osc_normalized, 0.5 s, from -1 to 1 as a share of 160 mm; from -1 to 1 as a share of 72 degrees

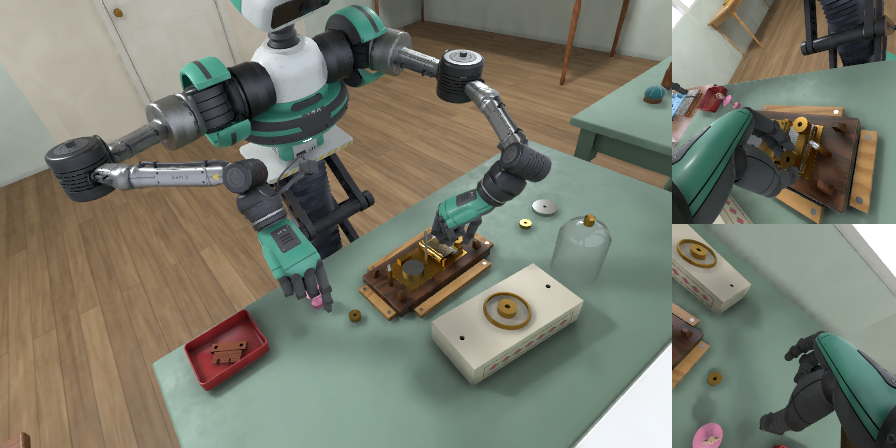R 517 -270 149, 0 0 -100, 100 0 0, 54, tips 15 0 125, 15 94 125, 6 43 74, -10 40 66, -22 39 60. L 543 55 69, -1 0 -100, 73 69 -1, 17, tips 15 -29 124, 24 -61 125, 6 -60 124, -10 -43 56, -22 -42 51. Base. Camera 966 -426 674, -68 35 -64, 56 81 -16

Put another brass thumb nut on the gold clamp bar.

[0.000, 0.000, 0.000, 0.000, 0.000, 0.000, -0.13, 0.000, 0.000, 0.000, 0.000, 0.000, 0.000, 0.000, 0.000, 0.000, 0.000, 0.000, 0.000, 0.000, 0.000, 0.000, 0.005, -0.005, 0.000, -0.002, -0.003, 0.232, 0.46, 0.002, 0.084, 0.014, 0.001, -0.056, 0.006, 0.000, -0.044, 0.007, 0.000, 0.000, 0.000, 0.000, 0.000, 0.000, 0.000, 0.000, 0.000]
